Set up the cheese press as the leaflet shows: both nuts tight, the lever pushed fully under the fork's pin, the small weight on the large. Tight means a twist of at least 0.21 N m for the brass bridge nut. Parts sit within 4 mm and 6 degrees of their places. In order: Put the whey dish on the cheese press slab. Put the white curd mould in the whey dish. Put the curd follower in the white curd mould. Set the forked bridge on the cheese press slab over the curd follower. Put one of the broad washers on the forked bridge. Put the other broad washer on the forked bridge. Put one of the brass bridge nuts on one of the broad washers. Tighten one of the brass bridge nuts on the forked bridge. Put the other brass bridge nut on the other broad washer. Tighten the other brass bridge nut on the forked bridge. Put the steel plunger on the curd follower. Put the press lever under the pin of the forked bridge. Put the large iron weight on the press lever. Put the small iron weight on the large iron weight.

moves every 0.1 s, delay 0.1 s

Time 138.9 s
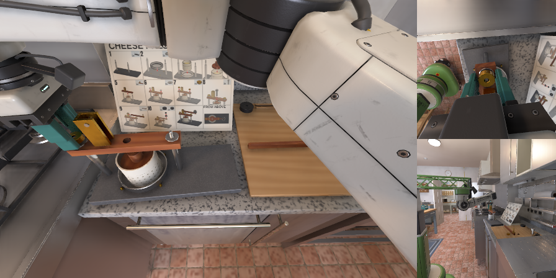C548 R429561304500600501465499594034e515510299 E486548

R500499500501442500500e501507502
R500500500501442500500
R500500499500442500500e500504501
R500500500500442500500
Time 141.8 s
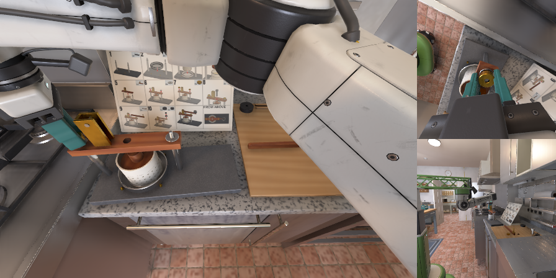C548 R429561304500600501457499590029e514511299 E486548

R501500500500558500500
R501500500500558500500e501492498
R501500500500558500500
R501500500500558500500e501489497
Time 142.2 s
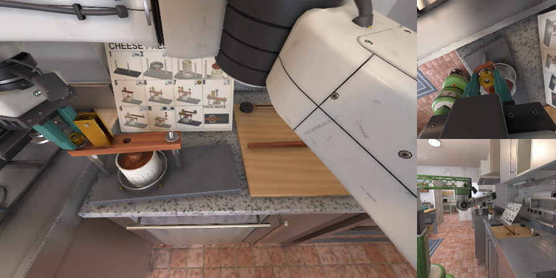C548 R429561304501600501538499592029e514508298 E486548

R501500500500558500500
R501500500500558500500
R501500499500558500500e501492498
R501500499500558500500
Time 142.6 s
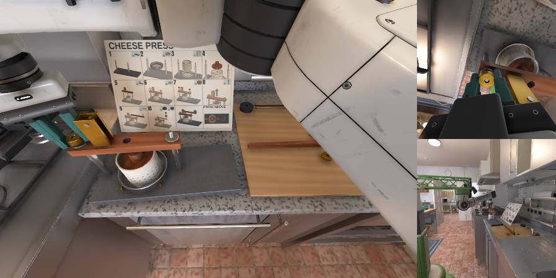C548 R429561304501600500594499533029e514504297 E486548

R501500499500558500500e501488496
R501500499500558500500
R501500499500558500500e500486495
R501500499500558500500
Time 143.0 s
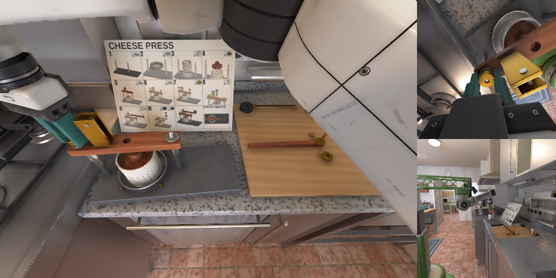C548 R429561304500600500587499451029e514499295 E486548

R501500499500554500500
R501500499500535500500
R501500499500514500500
hold
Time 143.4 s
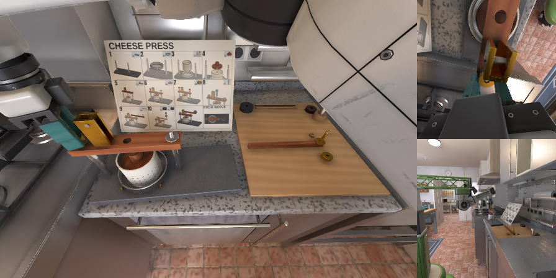C548 R429561304500600499542499409029e514497294 E486548

hold
R501500499500499500510
R501500499500499500505
hold
hold
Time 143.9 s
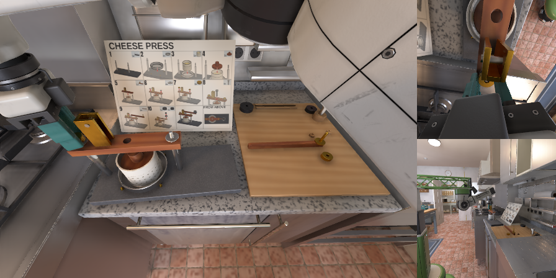C548 R429561304500600499541499409036e514497295 E486548

R500499500500496500500e499498499
R500499500500476500500e499501500
R500499500500455500500
R500500500500445500500
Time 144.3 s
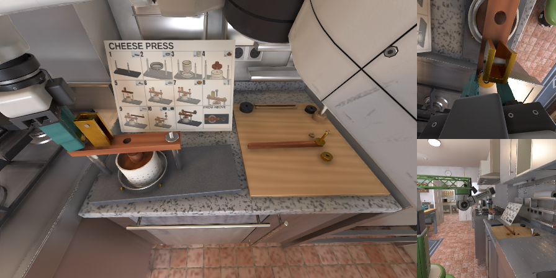C548 R429561304500600499561499421034e514498295 E486548

R500500500500443500500e500512505
R500500500500442500500
R500500500500442500500e500509503
R501500500500442500500
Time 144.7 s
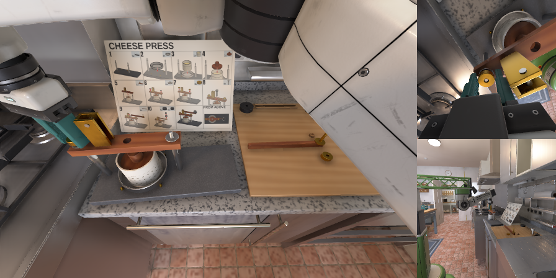C548 R429561304501600500600499492034e515503297 E486548

R501499500500442500500e500508503
R500500501500442500500
R500500500500442499500e499507501
R500500500501442500500
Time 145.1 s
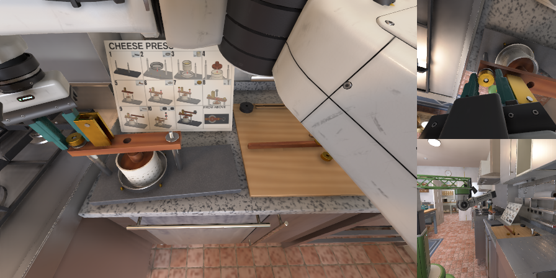C548 R429561304501600500572499570034e515507298 E486548

R500499499500442500500e500507502
R500500500500442500500
R500499500500442500500e500507502
R500500500500442500500
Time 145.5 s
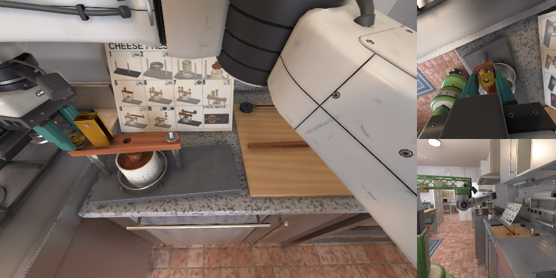C548 R429561304500600501495499600034e515510299 E486548

R500500500501442500500e500504501
R500500499501442500500
R500499500500442500500
R500500500500442500500e499507502
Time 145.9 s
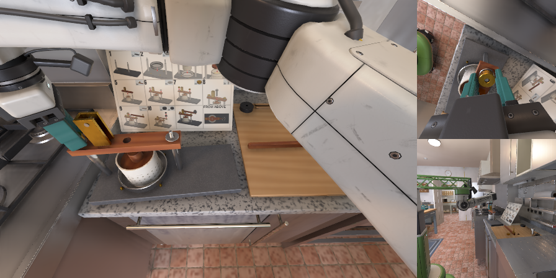C548 R429560304499600501422499563034e515513300 E486548

R500500500500442500500
R500499499500442500500e498502500
R500500499500442500500
R500499499501442500500
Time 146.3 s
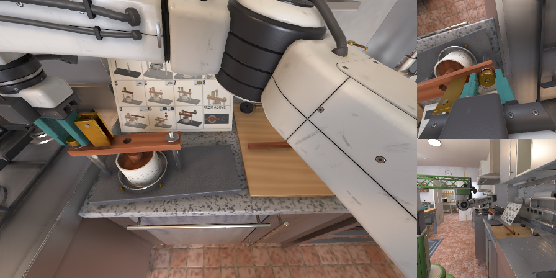C548 R429561304499600500401499483034e515515300 E486548

R500500500500442500500e499503500
R500500500500442500500
R500499500500446500489
R500500500500465500500
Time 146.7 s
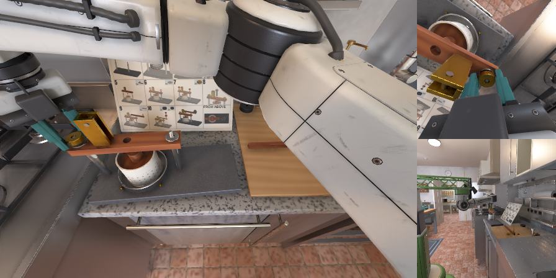C548 R429560304499600499447499415034e514517300 E486548

R500500500
hold
hold
hold
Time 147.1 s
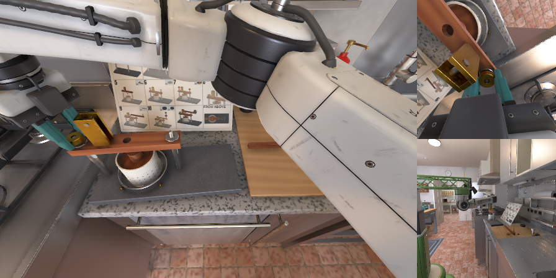C548 R429561304499600499465499406030e514518300 E486548

R500499500500504500500
R500499500500523500492e501495500
R500500500500545500500
R500500500500556500500e502494500
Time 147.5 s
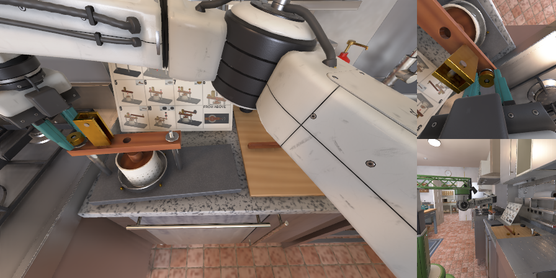C548 R429561304499600499445499416029e514517300 E486548

R500500500500557500500
R500500500500558500500e500493499
R501500500500558500500
R501500500500558500500
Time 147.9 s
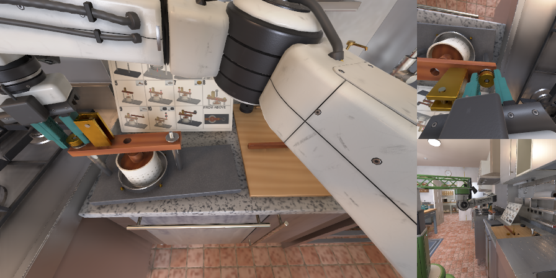C548 R429561304499600500401499485029e515515300 E486548

R501500500500558500500e499493499
R501500500500558500500
R501500500500558500500
R501500500500558500500e500494499
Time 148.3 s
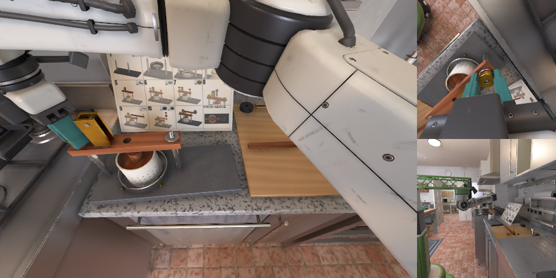C548 R429561304499600501423499564029e515513300 E486548

R501500500500558500500
R501500500500558500500e500491498
R501500500500558500500
R502500500500558500500e500491498
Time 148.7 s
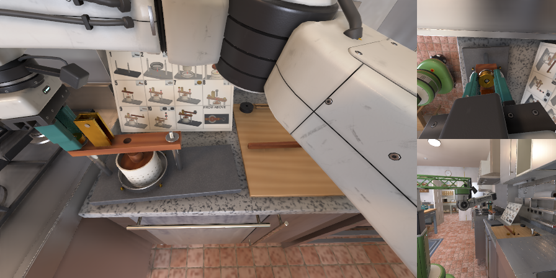C548 R429561304500600501497499600029e514510299 E486548

R502500500500558500500
R502500500500558500500e500491498
R502500499500558500500
R501500499499558500500e500490497
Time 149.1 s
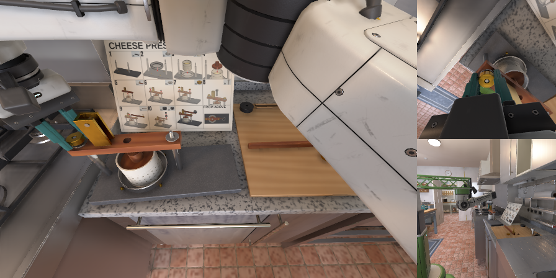C548 R429561305500600501572499569029e515506298 E486548

R501499499499558500500
R501499499499558500500
R501499499500558500500e500490497
R501499499500558500500
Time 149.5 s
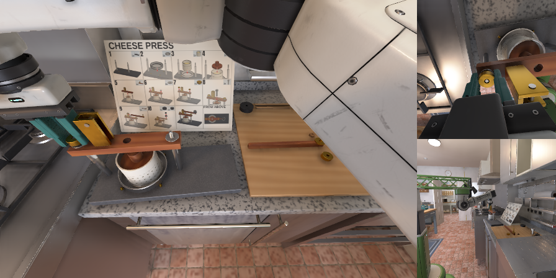C548 R429561304500600500600500492029e514502297 E486548

R501499499500558500500e500488496
R501499499499558500500
R501499499499554500500e500488495
R501499499500534500500
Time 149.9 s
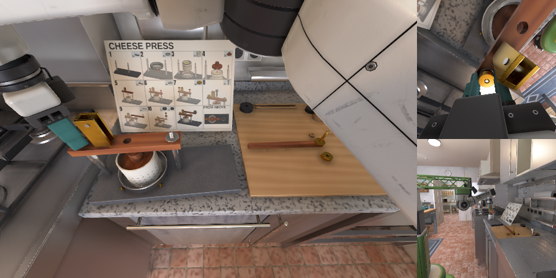C548 R429561304500600499560499420029e515498295 E486548

R501499499500513500500
hold
hold
R501499499500500500510
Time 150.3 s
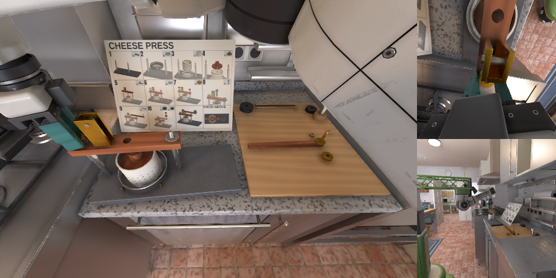C548 R429561304500600499542500409029e515497295 E486548

R501499499500500500505
hold
hold
R500499500500495500500
R500500500500475500500
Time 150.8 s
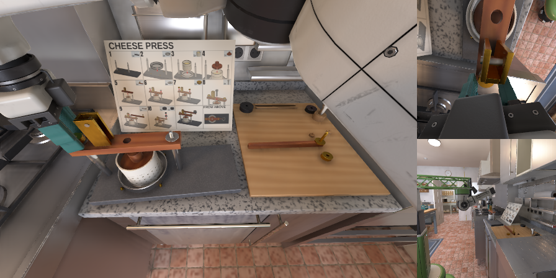C548 R429561304500600499543500410034e515497295 E486548

R500500500500454500500e499510504
R500500500500443499500
R500499500500441500500e499511504
R500500500500441500500
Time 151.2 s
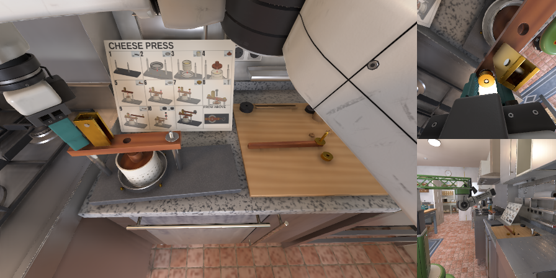C548 R429561304501600499589499455034e514502296 E486548

R501500500500441500500e500508503
R500500500500441500500
R500499500500441500500e500508502
R500500500500441500500
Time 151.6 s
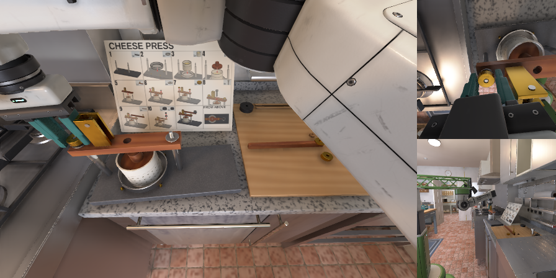C548 R429561304501600500593499538034e515506298 E486548

R500500500501441500500e500509503
R500500500501441500500
R500500499500440500500e500506502
R500500499500440499500
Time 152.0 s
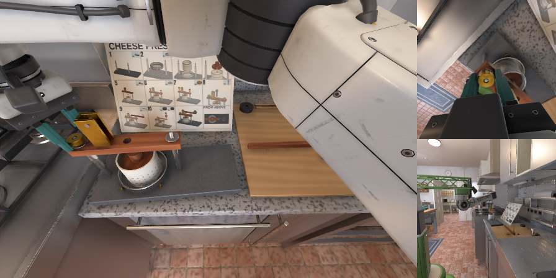C548 R429561304500600501531499595034e515510299 E486548

R500499500500441500500e500505501
R500500500500441500500
R500499500500441500500
R500500499500441500500e500507502
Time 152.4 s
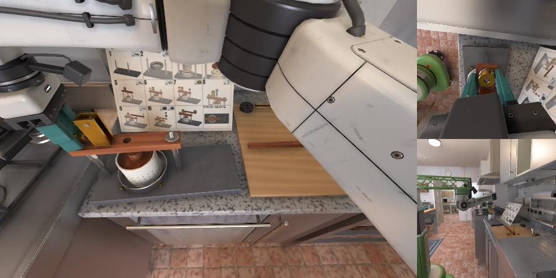C548 R429561305500600501448499585034e515512300 E486548

R500500499500441500500
R500499500501441500500e501504501
R500500500501444500485
R500500500500464500500
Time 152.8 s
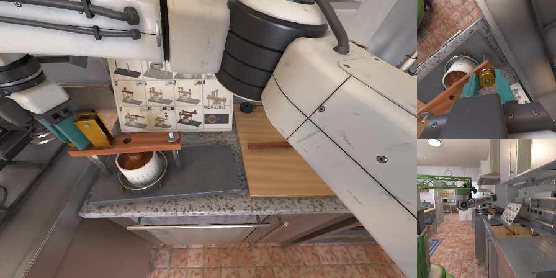C548 R429561304499600501401499517034e515515300 E486548

R500500500
hold
hold
hold
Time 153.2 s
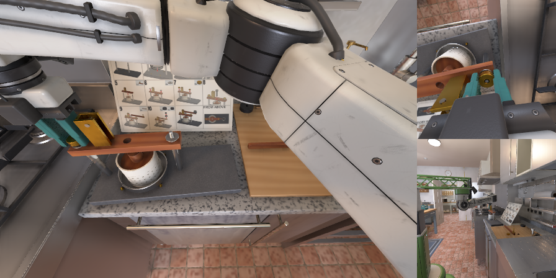C548 R429561304499600500400499495028e515516300 E486548

R501499500500504500500
R501499500500524500500e500493499
R501499500500546500500
R501499500500558500500
